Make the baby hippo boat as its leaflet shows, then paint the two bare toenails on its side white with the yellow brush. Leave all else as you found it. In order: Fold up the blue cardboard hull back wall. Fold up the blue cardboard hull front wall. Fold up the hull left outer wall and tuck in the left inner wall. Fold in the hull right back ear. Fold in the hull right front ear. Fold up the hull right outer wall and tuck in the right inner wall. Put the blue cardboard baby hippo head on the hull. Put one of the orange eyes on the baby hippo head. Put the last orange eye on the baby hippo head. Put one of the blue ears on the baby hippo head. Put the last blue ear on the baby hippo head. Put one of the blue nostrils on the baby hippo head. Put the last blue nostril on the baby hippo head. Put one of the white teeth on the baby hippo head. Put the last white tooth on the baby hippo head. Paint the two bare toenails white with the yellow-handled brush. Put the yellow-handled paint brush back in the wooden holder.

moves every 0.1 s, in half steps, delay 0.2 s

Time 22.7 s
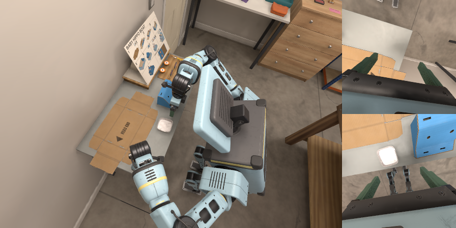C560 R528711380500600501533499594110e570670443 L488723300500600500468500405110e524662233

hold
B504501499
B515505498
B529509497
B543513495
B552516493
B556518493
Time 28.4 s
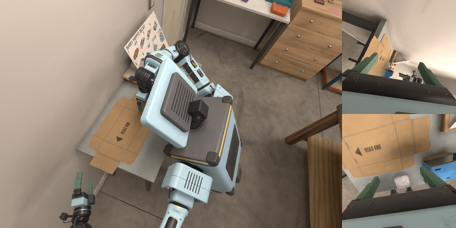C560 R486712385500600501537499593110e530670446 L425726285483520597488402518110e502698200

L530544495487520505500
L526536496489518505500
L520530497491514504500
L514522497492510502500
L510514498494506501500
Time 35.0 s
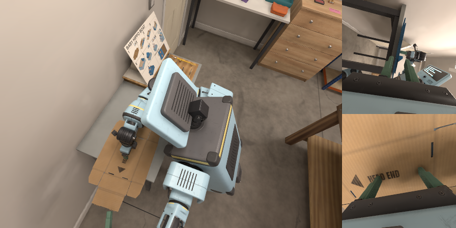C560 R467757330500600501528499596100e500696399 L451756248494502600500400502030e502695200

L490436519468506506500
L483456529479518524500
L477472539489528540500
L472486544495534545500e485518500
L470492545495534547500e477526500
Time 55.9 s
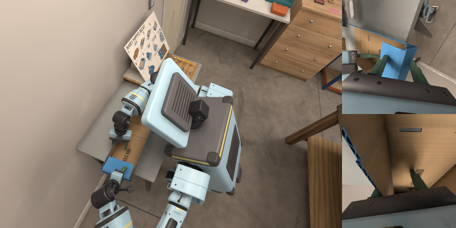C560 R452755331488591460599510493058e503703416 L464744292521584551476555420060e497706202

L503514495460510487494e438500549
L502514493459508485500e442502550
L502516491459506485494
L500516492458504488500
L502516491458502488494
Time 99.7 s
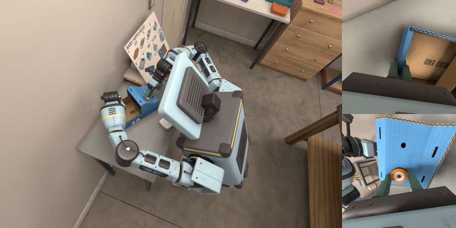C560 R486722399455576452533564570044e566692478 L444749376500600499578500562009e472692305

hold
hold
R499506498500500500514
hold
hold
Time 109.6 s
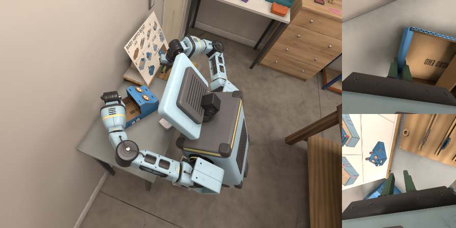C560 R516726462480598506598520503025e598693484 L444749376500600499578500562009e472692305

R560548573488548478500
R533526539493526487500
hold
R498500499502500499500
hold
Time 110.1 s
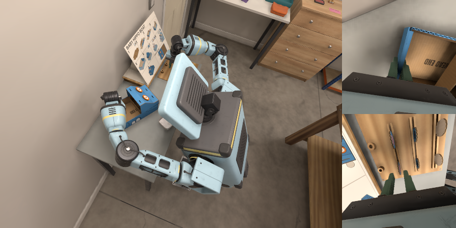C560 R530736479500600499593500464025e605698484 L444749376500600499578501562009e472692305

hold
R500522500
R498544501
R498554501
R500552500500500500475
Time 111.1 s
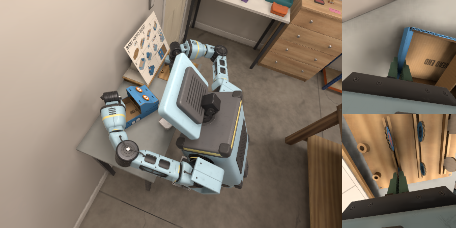C560 R529748479501600500593499464004e605701485 L444749376500600499578500562009e472692305

R492430486501496502500e485474498
R480412462501488504500
R467410436501478504500
R457414420501472504500
R453416413501470504500
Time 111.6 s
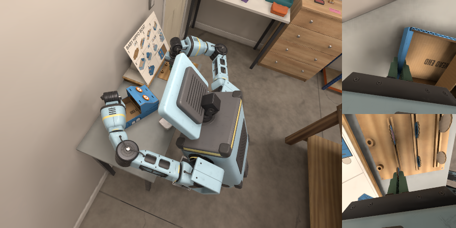C560 R527736475499600500595501468003e603696484 L444749376500600499578501562009e472692305

R452420409502468506500e430446483
R451424407500468506500e430444477
R448430404500468506500e427448471
R447438400500466506500e423450464
R444444397500464506500e424454460
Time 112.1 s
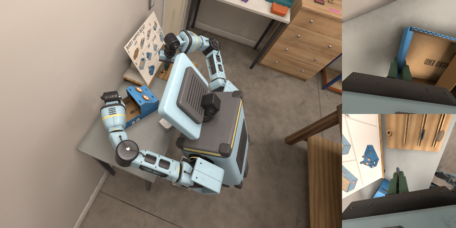C560 R514713451494600501600506495003e584683481 L444749376500600499578501562009e472692305

R443452393498464507500e422460454
R440462389496464507500e421466448
R440472387496462509500e421472444
R440484387498462509500e422480439
R438494388496462507500e423488435
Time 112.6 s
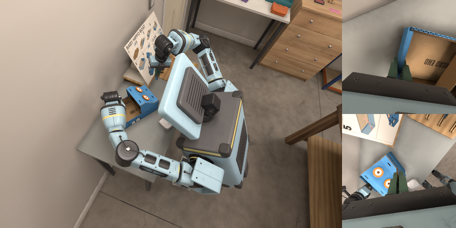C560 R499699423489599497595512528003e563671469 L444749376500600499578500562009e472692305

R441508391496462507500e428498438
R446522402496466507500e438504444
R461544436497480505500e457518468
R477558469499492502500e475528492
R491542490
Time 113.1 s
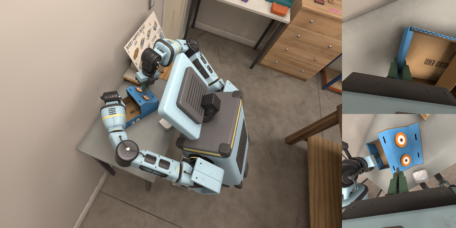C560 R483699394485598490579518558003e543668452 L444749376500600499578501562009e472692305

hold
R501500502
hold
hold
hold
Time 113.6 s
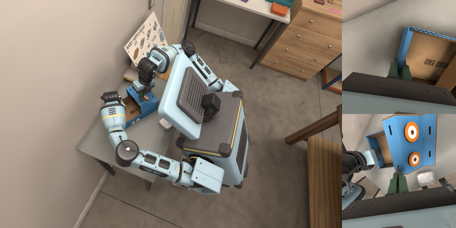C560 R480707389484598488577520561003e539672451 L444749376500600499578500562009e472692305

R498500501
R494500502501502496500
R494502502
R494502502501500496500
R496504501
R498508501
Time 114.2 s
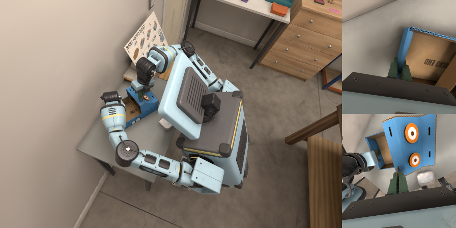C560 R479707390486598489578518561003e539672450 L444749376500600499578500562009e472692305

R500510500
R500510500
R500500500
hold
hold
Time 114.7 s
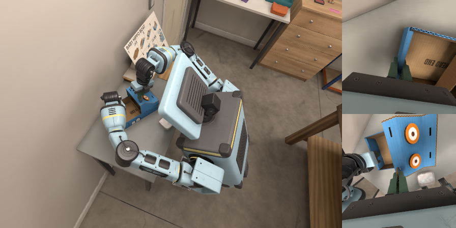C560 R479708390487599489578517561003e538673450 L444749376500600499578500562009e472692305

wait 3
R502500501
R505502503
R505502503
R503502503501500498500
R499502498508500490500
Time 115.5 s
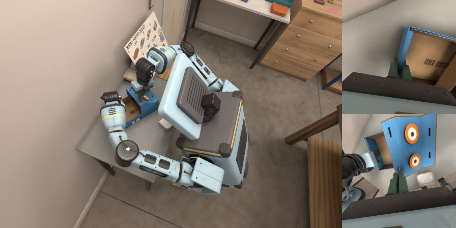C560 R479708390487599489578517561003e538673450 L444749376500600499578500562009e472692305

R495502495514500482500
R492504492517500479500
R492504494515500480500
R495504497509500487500
hold
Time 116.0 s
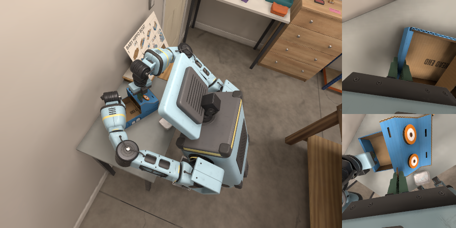C560 R478709390498600497579503561003e534672443 L444749376500600499578500562009e472692305

R500500500
hold
hold
R501504498500498500500
R501508498500498500517
R500508500
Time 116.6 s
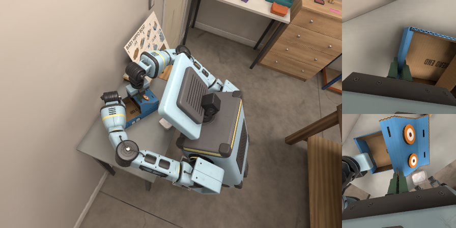C560 R478709389504600501579496561003e532671439 L444749376500600499578500562009e472692305

hold
hold
R502494499500500500526
R500458500
R502426508500502500500
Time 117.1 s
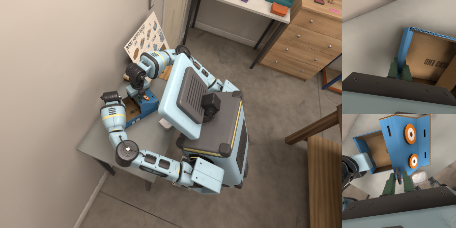C560 R478711389504600502578496562020e531672439 L444749376500600499578500562009e472692305

R521438542501512502500
R544472582501522502500e553486569
R558498611500528500500e570500594
R564510620500532500500e579510597
R564516620500534500500e584522594
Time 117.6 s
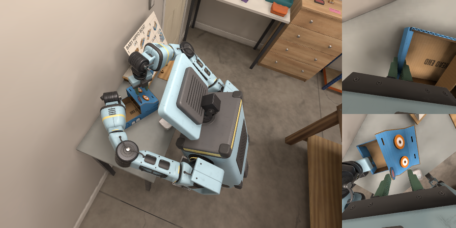C560 R483699398503600502583497555046e538667444 L444749376500600499578500562009e472692305

R564520618500532500500e590526586
R564528618500532500500e592532577
R563532618500532500479e594536569
R563536616500532500500e594540558
R562540614500532500500
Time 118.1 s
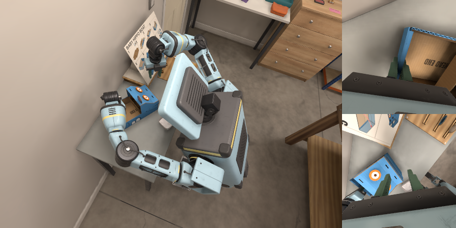C560 R500704430502600500596498528046e561673469 L444749376500600499578500562009e472692305

R561544614502532501500
R561548614502530501500
R560552613502530499500
R560556611500530500500e583542516
R557560607500530500500
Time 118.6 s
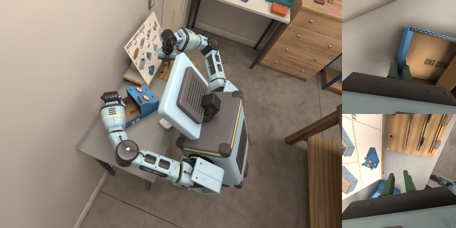C560 R519717464501600500600499496025e591688483 L444749376500600499578500562009e472692305

R557562607502528501500
R556568605502528501500
R552564598502526501500
R534540561502516499500
R511512520500506500500
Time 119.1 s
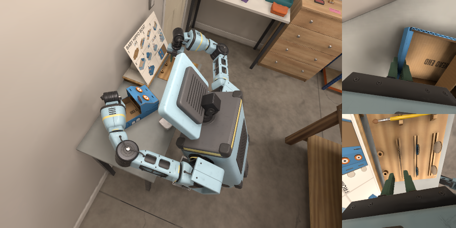C560 R533732491500600500596500471025e607697484 L444749376500600499578500562009e472692305

R498498501
hold
hold
hold
R499520498
R499542498
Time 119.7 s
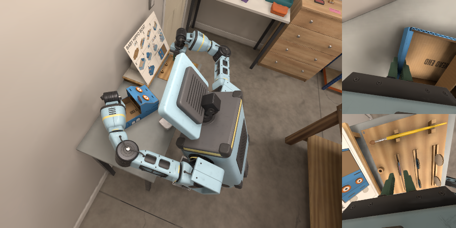C560 R537737498500600500593500464025e611700484 L444749376500600499578500562009e472692305

R500554500
R500548500500500500475
R500530500
hold
hold
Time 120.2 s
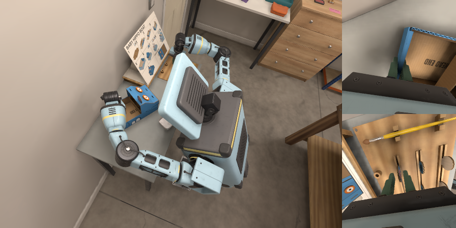C560 R537747498500600500593500464017e612702484 L444749376500600499578500562009e472692305

R500494500
R497464495
R490432486500498500500
R470418464501488502500e469472502
R452418442501478504500e455462501
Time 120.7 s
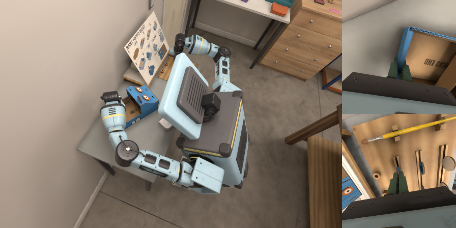C560 R537745498500600500593500464003e612702484 L444749376500600499578500562009e472692305

R440418427501474504500
R436422421501474504500
R434426420501472504500
R431430419499472504500
R429434415499472504500e423450481
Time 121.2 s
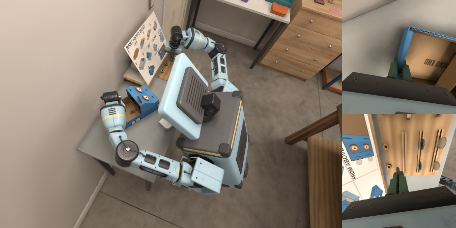C560 R524723483497600501598503482003e599692484 L444749376500600499578500562009e472692305

R428440411500470506500e421450475
R425444410500470506500e422452469
R425450410498470507500
R422458406497468505500
R420466405497466505500
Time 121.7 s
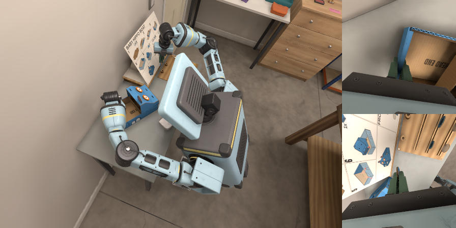C560 R505706460493600499599507509003e578679478 L444749376500600499578500562009e472692305

R419474403500466506500
R419480403498468507500e420476440
R419490401498468507500e419482434
R419498401498466507500e422492431
R420510407495468505500e429502432
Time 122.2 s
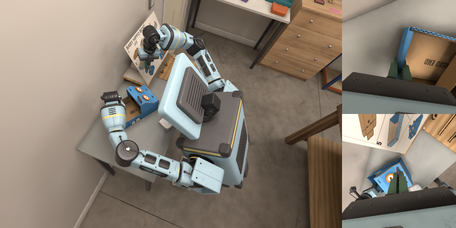C560 R483697434489599495591512539003e554672464 L444749376500600499578500562009e472692305

R430522419495472505500e436508438
R451542447499482504500
R475556474501494502500
R492540492
hold
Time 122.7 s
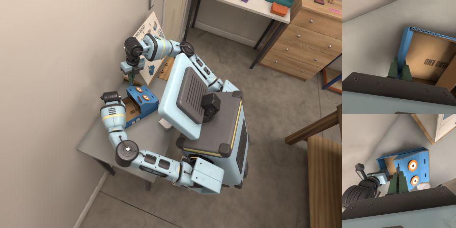C560 R464701411488599489578516561003e537673448 L444749376500600499578500562009e472692305

R501500502
hold
hold
R501506502499500498500
R501510502
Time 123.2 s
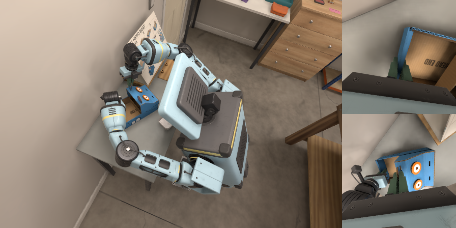C560 R463706410487599489578517561003e536675448 L444749376500600499578500562009e472692305

R501510502499500498500
R501510502499500496500
R500510500
R500510500
R500500500
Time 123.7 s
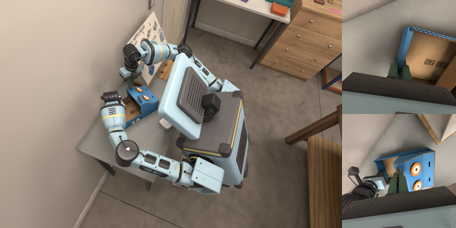C560 R463709411490599488578515561003e535676449 L444749376500600499578500562009e472692305

hold
hold
hold
hold
hold
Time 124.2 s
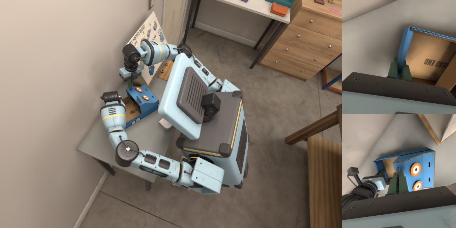C560 R463709411490599488578515561003e535677448 L444749376500600499578500562009e472692305

R502500501
R503500503
R503500503
R502502501502500499500
R499504498508500492500
R495506495514500482500
R492508494517498477500
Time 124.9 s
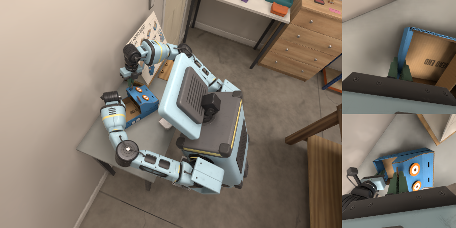C560 R463709411490599489578515561003e536677449 L444749376500600499578500562009e472692305

R492508494517498479500
R497506495511500487500
hold
R502504499499500498500
hold
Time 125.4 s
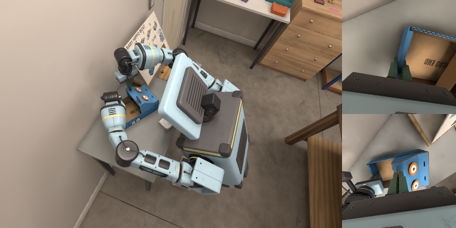C560 R462709410505600502578495562003e528675436 L444749376500600499578500562009e472692305

R500506500
R500512500
R502518499499500498517
R502518499
hold
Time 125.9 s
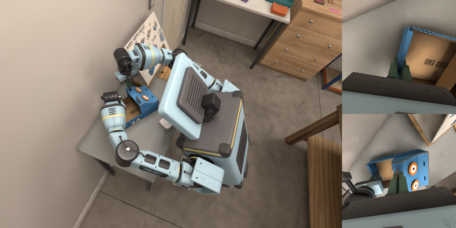C560 R462710410505600501578495562004e528675436 L444749376500600499578500562009e472692305

hold
R500494500500500500526
R498460501
R503428505500502500500
R536438526500514500500
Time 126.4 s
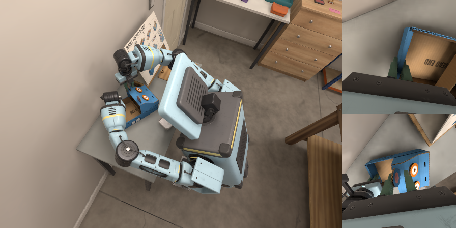C560 R462711410507600501578494562042e528675435 L444749376500600499578501562009e472692305

R572468554500526500500
R594494577501534502500
R604510583500538502500e597502620
R607522580499538502500e605510611
R607528580498538501479
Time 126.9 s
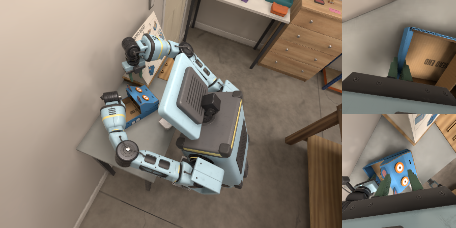C560 R474700420506600501588495548046e538671448 L444749376500600499578500562009e472692305

R607538580500538500500
R605544578500538500500
R602550577500536500500
R600558575500536500500e614546551
R598564574502534499500e618548540
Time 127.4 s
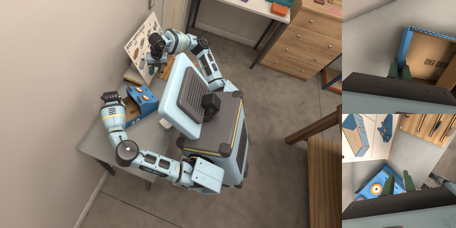C560 R503708441503600499599497515025e567677474 L444749376500600499578500562009e472692305

R595568571502534501500e617556530
R592572569501534502500e619560519
R590574568500532500500
R587578566502530499500
R580574560502528499500
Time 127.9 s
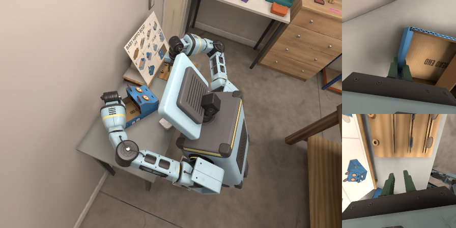C560 R529726461500600499599499483025e599692484 L444749376500600499578500562009e472692305

R551546538500518500500
R518516514
hold
hold
hold
